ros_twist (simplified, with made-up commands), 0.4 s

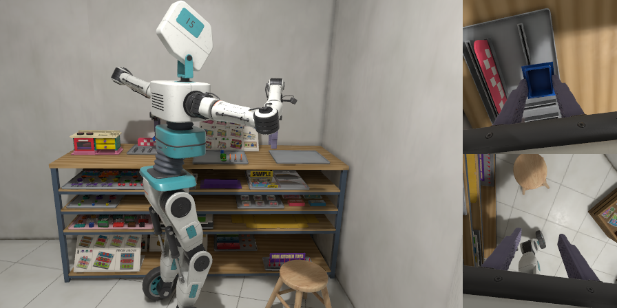R 353 -326 240, 0 0 -100, -48 -88 0, 70. L 121 608 119, 0 0 -100, -50 -87 0, 47. Base. Camera -532 -1457 565, 49 83 -26, 86 -50 2

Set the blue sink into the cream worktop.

right_twist: {linear: {x: -0.002, y: -0.002, z: 0.000}, angular: {x: 0.00, y: 0.00, z: 0.00}}
right_gripper: {position: 0.070}
left_twist: {linear: {x: 0.002, y: 0.001, z: 0.000}, angular: {x: 0.00, y: 0.00, z: 0.00}}
left_gripper: {position: 0.037}
cmd_vel: {linear: {x: 0.000, y: 0.000}, angular: {z: 0.335}}
